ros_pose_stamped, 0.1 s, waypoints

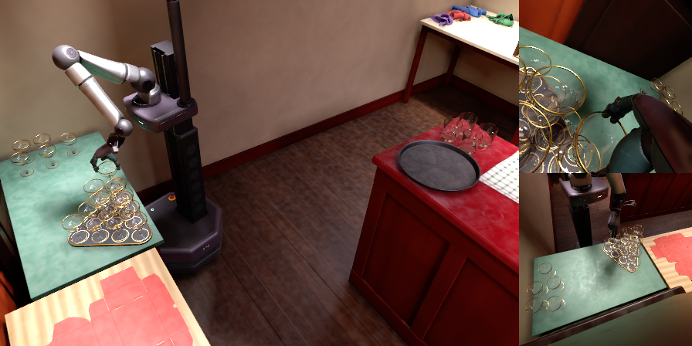R 372 98 241, -1 -1 -100, 77 -64 0, 81, tips 15 -1 125, 24 94 126, 6 95 125, -10 42 56, -22 42 51. Base. Camera 893 1605 1483, -53 -53 -66, -71 70 0
pose: {position: {x: 0.3716, y: 0.0976, z: 0.2411}, orientation: {x: 0.905, y: 0.425, z: -0.005, w: 0.002}}
gripper: {position: 0.0807}
thumb: {thumb_x: 0.0154, thumb_y: -0.0013, thumb_z: 0.1245}
index: {index_x: 0.0240, index_y: 0.0943, index_z: 0.1255}
middle: {middle_x: 0.0060, middle_y: 0.0946, middle_z: 0.1255}
ring: {ring_x: -0.0100, ring_y: 0.0422, ring_z: 0.0560}
little: {little_x: -0.0218, little_y: 0.0415, little_z: 0.0507}
base: {forward: 0.0000, left: 0.0000, turn_left: 0.000}

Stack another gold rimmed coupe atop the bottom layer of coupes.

pose: {position: {x: 0.3740, y: 0.1075, z: 0.2405}, orientation: {x: 0.905, y: 0.426, z: -0.004, w: 0.000}}
gripper: {position: 0.0666}
thumb: {thumb_x: 0.0156, thumb_y: 0.0107, thumb_z: 0.1259}
index: {index_x: 0.0237, index_y: 0.0874, index_z: 0.1263}
middle: {middle_x: 0.0059, middle_y: 0.0891, middle_z: 0.1255}
ring: {ring_x: -0.0105, ring_y: 0.0417, ring_z: 0.0566}
little: {little_x: -0.0214, little_y: 0.0415, little_z: 0.0506}
base: {forward: -0.0002, left: 0.0001, turn_left: 0.000}
